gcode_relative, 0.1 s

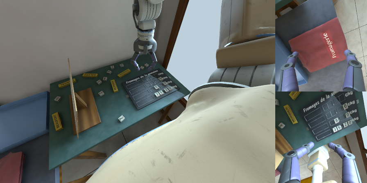R 335 -307 1126, 0 -2 -100, -65 -76 1, 40, tips 0 -29 146, 0 28 147. L 341 528 985, 0 -1 -100, -84 54 -1, 126, tips 0 75 146, 0 -74 147. Base. Head -40 54. Camera 73 -46 1430, 45 -38 -81, -64 -77 0

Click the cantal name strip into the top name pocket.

T1 G91 G1 X0.0 Y0.0 Z0.0 A0.0 B0.0 C0.0 S39.9
T2 G91 G1 X0.0 Y0.4 Z0.1 A0.1 B0.0 C0.3 S126.1
